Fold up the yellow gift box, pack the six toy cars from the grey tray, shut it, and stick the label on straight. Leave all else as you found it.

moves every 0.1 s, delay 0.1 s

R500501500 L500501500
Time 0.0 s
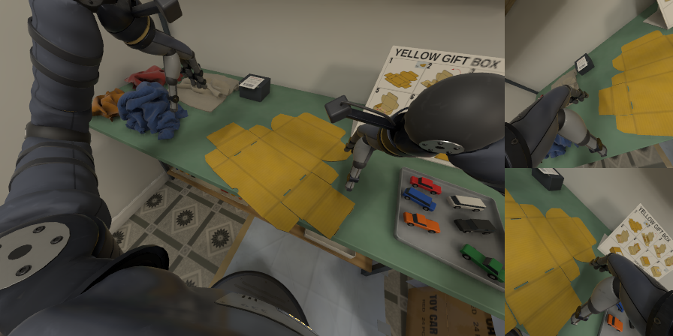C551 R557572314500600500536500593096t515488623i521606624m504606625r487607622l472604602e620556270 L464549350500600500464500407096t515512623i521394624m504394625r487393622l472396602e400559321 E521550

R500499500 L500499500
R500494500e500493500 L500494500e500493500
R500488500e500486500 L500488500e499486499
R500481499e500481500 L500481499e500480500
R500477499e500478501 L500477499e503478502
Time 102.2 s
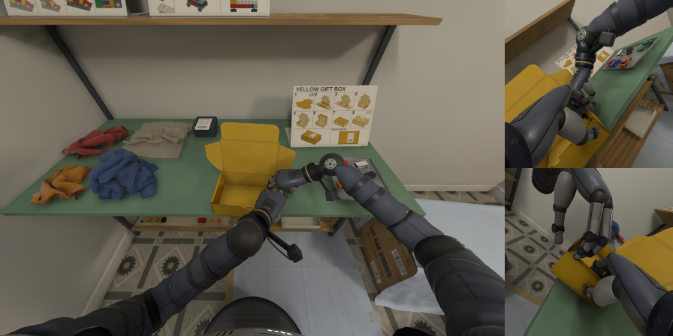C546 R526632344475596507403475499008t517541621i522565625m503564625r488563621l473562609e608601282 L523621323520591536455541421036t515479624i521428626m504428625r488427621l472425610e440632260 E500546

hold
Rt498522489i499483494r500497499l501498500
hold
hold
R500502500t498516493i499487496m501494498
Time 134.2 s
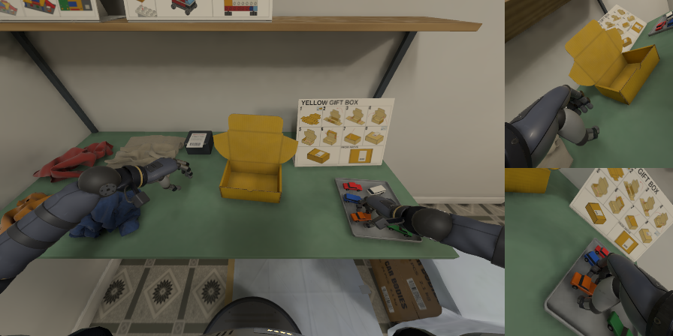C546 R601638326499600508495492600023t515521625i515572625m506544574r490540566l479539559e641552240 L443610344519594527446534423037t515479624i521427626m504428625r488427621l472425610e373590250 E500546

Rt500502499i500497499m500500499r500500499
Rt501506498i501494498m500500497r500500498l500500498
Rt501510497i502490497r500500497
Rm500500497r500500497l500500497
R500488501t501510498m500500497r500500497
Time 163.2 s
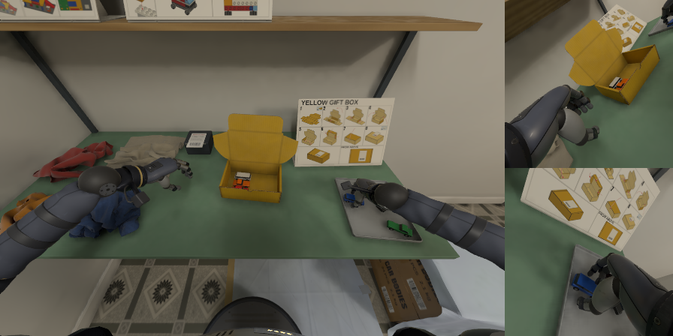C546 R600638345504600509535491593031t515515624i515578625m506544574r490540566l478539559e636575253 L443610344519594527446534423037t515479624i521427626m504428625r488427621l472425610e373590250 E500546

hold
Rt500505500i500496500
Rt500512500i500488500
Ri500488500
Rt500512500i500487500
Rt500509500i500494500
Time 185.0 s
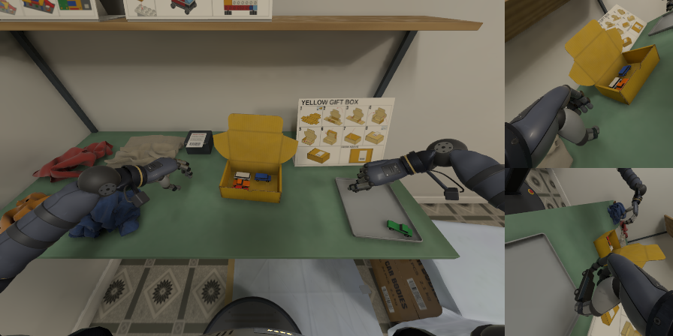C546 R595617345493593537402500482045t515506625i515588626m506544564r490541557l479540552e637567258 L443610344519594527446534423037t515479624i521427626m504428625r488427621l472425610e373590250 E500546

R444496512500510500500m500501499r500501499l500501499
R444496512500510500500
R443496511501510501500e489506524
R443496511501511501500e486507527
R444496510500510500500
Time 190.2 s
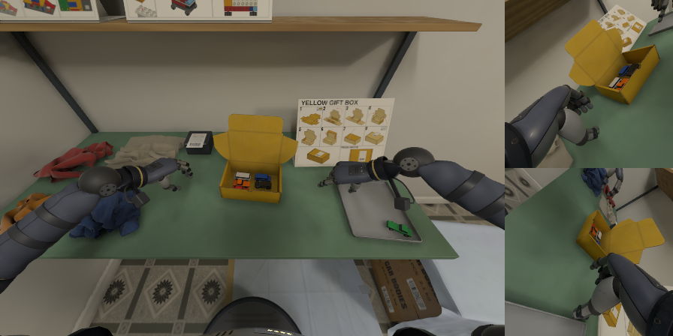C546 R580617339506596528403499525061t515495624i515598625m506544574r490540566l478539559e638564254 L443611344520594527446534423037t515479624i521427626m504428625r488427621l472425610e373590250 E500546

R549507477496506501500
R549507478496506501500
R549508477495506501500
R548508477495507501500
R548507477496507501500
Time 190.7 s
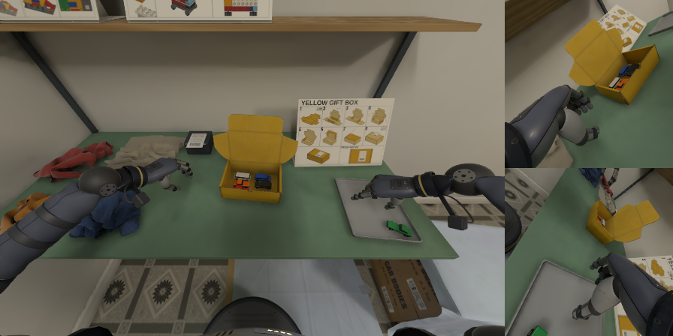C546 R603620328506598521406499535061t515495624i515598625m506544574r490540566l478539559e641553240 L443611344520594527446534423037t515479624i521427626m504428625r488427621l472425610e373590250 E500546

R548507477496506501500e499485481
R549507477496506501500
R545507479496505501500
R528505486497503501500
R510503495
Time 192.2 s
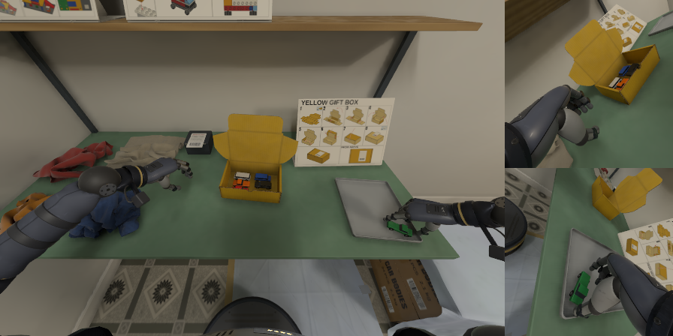C546 R628635316507599512413500550055t515499625i515594626m506544574r490540566l479539559e641547233 L443611344519594527446534423037t515479624i521427626m504428625r488427621l472425610e373590250 E500546

R500509500t500505501i500494501m500500498r500500498l500500499
R500504500t500499500i500501500m500500501r499500500l501500500
Rm500500501r500500501
Rt500499499i500501499m500500501l500500501
Rt500509499i500491499
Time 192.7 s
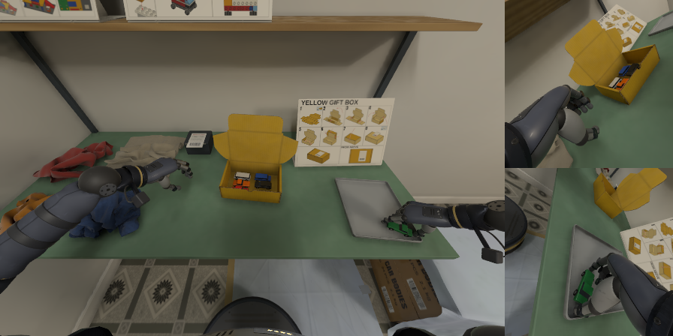C546 R628638316507599512413500550054t515500625i515594626m506544575r490540566l479539559e641549235 L443611344519594527446534423037t515479624i521427626m504428625r488427621l472425610e373590250 E500546

Ri500490500
Rt500510500i500490500
Rt500502500i500497500r500500499
Rt500506500i501493500m500500498r500500498l500500498
Rt500511500i501489500m500500497r500500497l501500497
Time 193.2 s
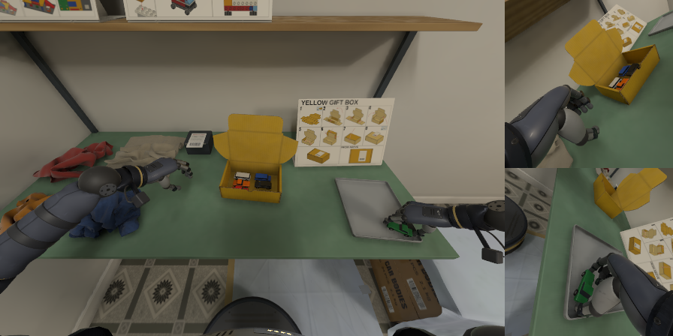C546 R628638316507599512413500550047t515504624i515588625m506544574r490540566l479539560e641549235 L443611344519594527446534423037t515479624i521427626m504428625r488427621l472425610e373590250 E500546

Rm500500497r500500497
R500497500t501514500i501487500m500500497r500500497l501501497
R499478500m500500497r500500497
R496459502m500500497r499500497l500500498
R483457508500498500500t501513500m500500497r499500497l500500498
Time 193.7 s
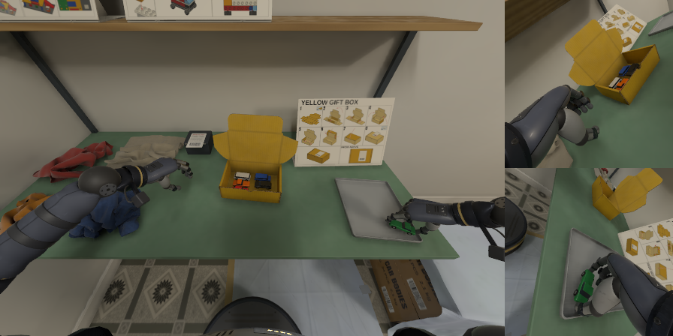C546 R628632316507599512413500550045t515505624i515587625m506544569r491540561l479540555e640547233 L443611344519594527446534423037t515479624i521427626m504428625r488427621l472425610e373590250 E500546

R469467515500496500500
R459482521500494500500m500500497r500501497l500501498
R454493524500493500500
R452497524500493501500m500500497l500501498
R451496524500493501500
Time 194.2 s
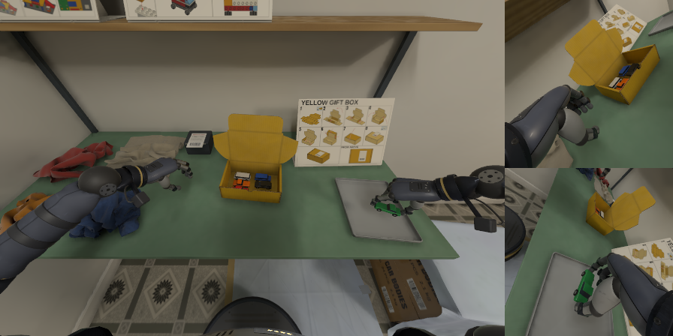C546 R606619326506599512408500540045t515505624i515587625m506544565r490541557l478541552e641552239 L443611344519594527446534423037t515479624i521427626m504428625r488427621l472425610e373590250 E500546

R451496524500493500500m500501498r500501499
R451497524500493500500
R451497524501493500500
R451497524501493500500r500501499
R451496523500493500500e483522544
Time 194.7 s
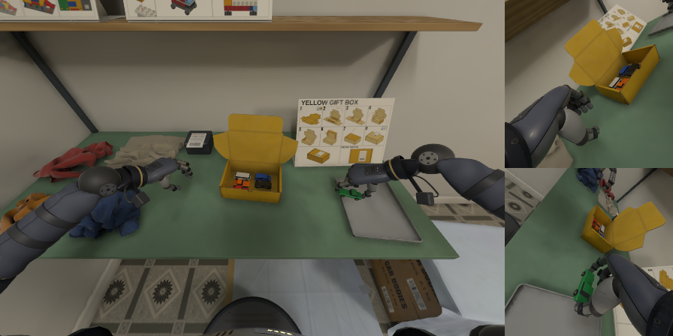C546 R583617338504599513404500529046t515505624i515587625m506545563r490542557l478541551e638565254 L443611344519594527446534423037t515479624i521427626m504428625r488427621l472425610e373590250 E500546

R451496523500493500500e480518544
R452496524500493500500e477515544
R451497523500493501500
R450498520501493500500
R449499514501495500500
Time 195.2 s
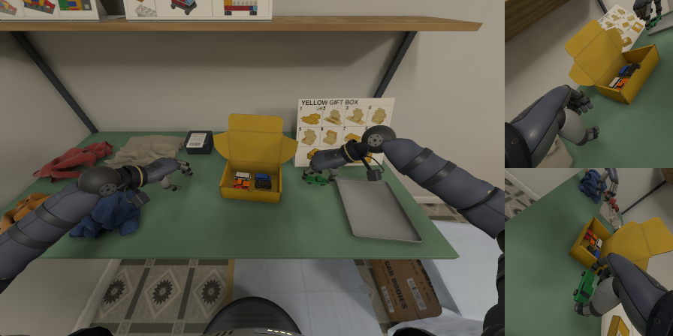C546 R556614351502599513401500516046t515505624i515587625m506545563r490542556l478541551e627575278 L443611344519594527446534423037t515479624i521427626m504428625r488427621l472425610e373590250 E500546

R448501505500497500500
R447503497
R446504492
R446504490501500501500
R447505489e473505520
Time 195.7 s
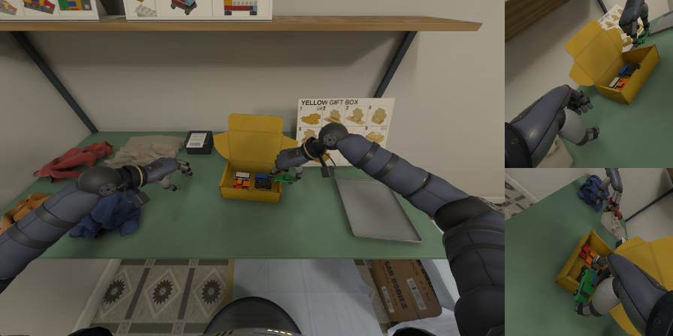C546 R528615351502599513401501512046t515505624i515587625m506545563r490542556l478541551e612580294 L443610344519594527446534423037t515479624i521427626m504428625r488427621l472425610e373590250 E500546

R451505489
R469503494
R489501498
hold
hold
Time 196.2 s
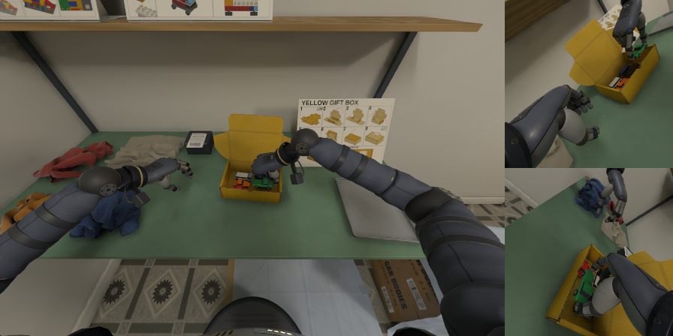C546 R511616348502599514401500512046t515505624i515587625m506545563r490542556l478541551e601582301 L443611344519594527446534423037t515479624i521427626m504428625r488427621l472425610e373590250 E500546

hold
hold
R501516509
R503530517
R503538513
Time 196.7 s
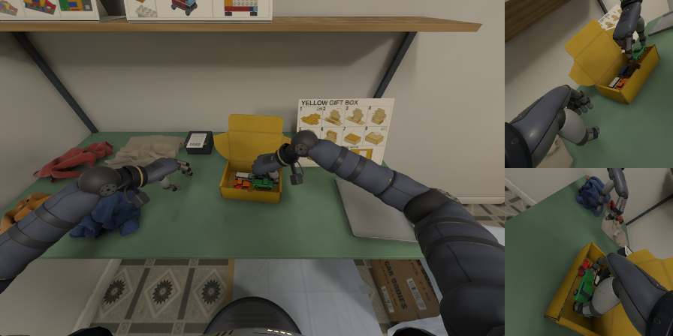C546 R512620350502599514401500512046t515505624i515587625m506545563r490542556l478541551e601583301 L443611344520594527446534423037t515479624i521427626m504428625r488427621l472425610e373590250 E500546

R501536505
R500531500
R500523500
R500518500
R500515500t501510500i500490500 L502501501500502501500
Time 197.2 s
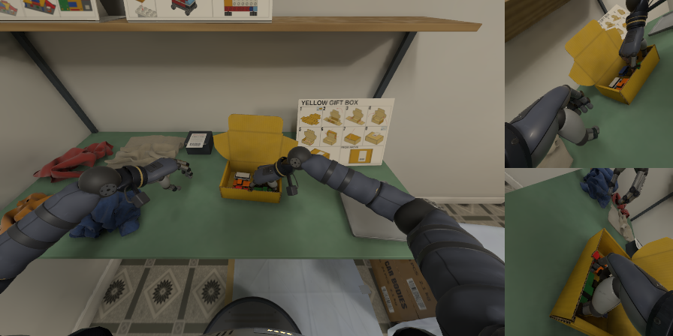C546 R512636353502599514401500512046t515505624i515587625m506545563r490542556l478541551e599590299 L443611344519594527446534423037t515479624i521427626m504428625r488427621l472425610e373590250 E500546

R500509500t500503500i500497500 L509502504500510504500
R500502500t500499500i500501500 L517502507501520508500
R500491500t500498500i500502500 L521501510502525510500
R501479500t500497500i500503500 L522501510502526510500
R501462499t500497500i500503500e505481508 L522501509501525510500
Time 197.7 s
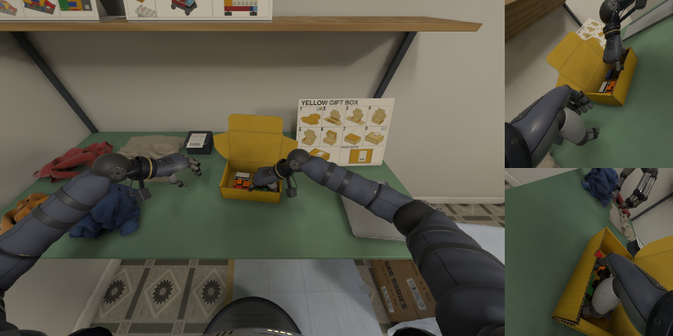C546 R512636353502599514401500512049t515503624i515589625m506545563r490542556l478541551e598591298 L450611347516596524423527443037t515479624i521427626m504428625r488427621l472425610e376591259 E500546

R502450496499502500500i500503500m500500501r500500501 L522501508501525510500
R508447495498509502500t500499500m500499505r500498503l500499504 L522501508502526510500
R515452494497517505500m500500506r500498506l500499503 L523501509502526510500
R520462494496523506500m500500506r500499504l500498506 L524502509501525511500
R522470494496525507500m500500506r500500503 L525505510501524510500
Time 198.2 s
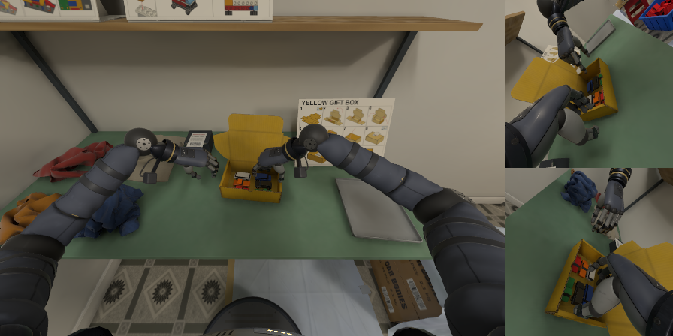C546 R516610350499599511404496529053t515501624i515592625m506544568r490540560l478540554e605581299 L462611352508598521402511486037t515479624i521427626m504428625r488427621l472425610e388593280 E500546

R522475494496525507500m500499505r500500502l501499504 L527518512501519508500
R520478494496524507500r500500502 L527528512501513505500
R512487496497515504500m500500502r500500502 L518522507
Rr500500502l500500501
Rr500500502 L500502500501500500500
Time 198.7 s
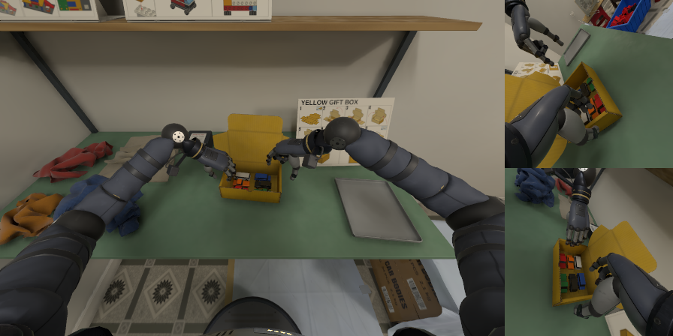C546 R525599347492599506422490562052t515501624i515592625m506544574r490540564l479539559e614577292 L473620357502598520401500512037t515479624i521427626m504428625r488427621l472425610e402594293 E500546

R499501500500500500500r500500502 L499501500
hold
hold
R500501500
Ri500501500m500500501
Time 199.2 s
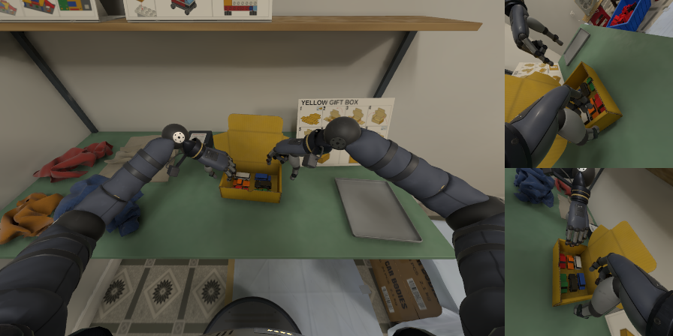C546 R525599348492599506422490562052t515501624i515592625m506544574r490540566l479539560e615577292 L473620357502598521401500512037t515479624i521427626m504428625r488427621l472425610e402594293 E500546

Rt500497500i502504500m499501511r499500503l501500501
Rt500492500i504508500m498511532r499501525l502497513
Rt500489499i505511499m498541547r496527551l499509538
Rt500490499i504506500m499554539r496552551l495541546
Ri503505499m500545518r498563529l491566528
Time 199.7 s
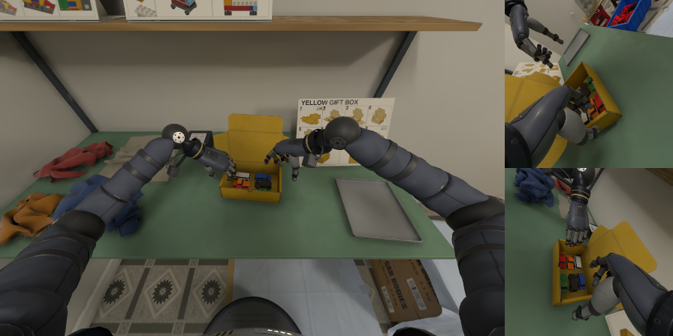C546 R525599348492599506422490562078t515492624i519603625m504566617r488550606l480539587e615577292 L473620357502598521401500512037t515479624i521427626m504428625r488427621l472425610e402594293 E500546

Rm500524502r501536508
Rm500513499r502517498l499524495
Rr500508498l500509496
Rr500507498
hold
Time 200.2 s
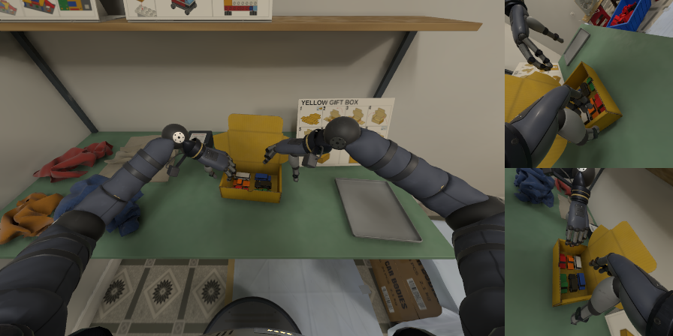C546 R525599348492599506422490562096t515488623i521605625m504606625r488604622l473600605e615577292 L473620357502598521401500512037t515479624i521427626m504428625r488427621l472425610e402594293 E500546

hold
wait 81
R500500500500501500500t500502501i500499501m500499500r500498500l500499501
R503495500500506499500t500514502i500491501m500491500r500490500l500492504
R505489501501512499500t500516501i500489501m500488500r500487500l500491505
R506487501501515499500t500513501i500487500m500488500r500488500l500492504
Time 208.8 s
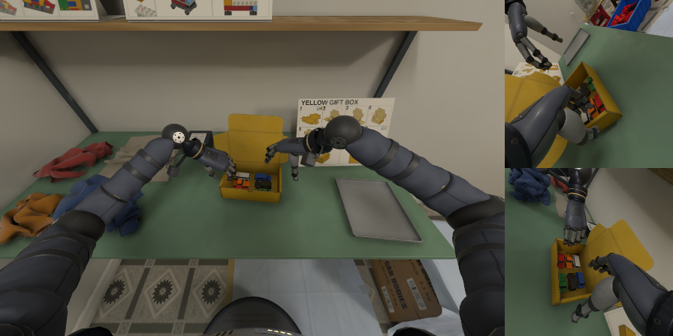C546 R526597348493599508428490569086t515497624i521596626m504599625r488598621l472597606e615576293 L473620357502598521401500512037t515479624i521427626m504428625r488427621l472425610e402594293 E500546

R506487501501516499500t500506500i500489500m500488500r500488500l501491503
R506486501501515499500i500489500m500488500r500487500l500488502
R506487501501515499500t500501498i500488500m500488500r500488500l500488501
R506487501501515499500t500507499i500489500m500488500r500488500l500489500
R505487502501515498500t500510500i500489500m500488500r500490500l500491500e496489508
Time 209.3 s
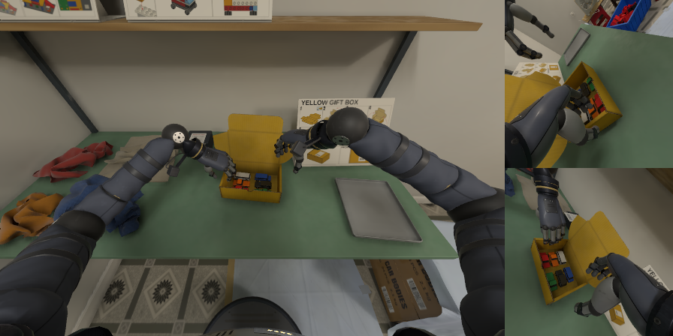C546 R529590349497599510448489585061t515505625i521580626m504582625r488581621l472581610e614573294 L473620357502598521401500512037t515479624i521427626m504428625r488427621l472425610e402594293 E500546

R503486503501515498500t500511500i500494500m500495500r500495500l500496500
R501485506501515499500t500511500i500496500m500495500r500496500l500497500
R497485510501515499500t500501500i500498500m500499500
R492484514501515498500t500504499i500496499m500496499
R487485518501513498500t500501500i500499500m500499500
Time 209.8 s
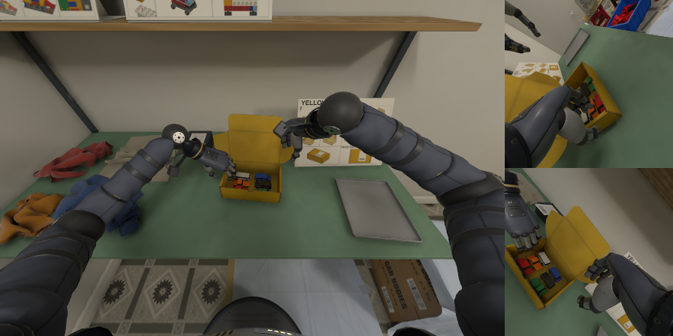C546 R530581352502599512474489596040t515517625i521571626m504572625r488572621l472574609e609568300 L473620357502598521401500512037t515479624i521427626m504428625r488427621l472425610e402594293 E500546

R483487520501510499500t500506500i500498500m500499500
R482488520501509499500t500503500i500502500
R483487520501509499500t500504500i500500499m500499500
R483487521501509499500t500501500i500502500m500501500
R483487521501509499500m500501500
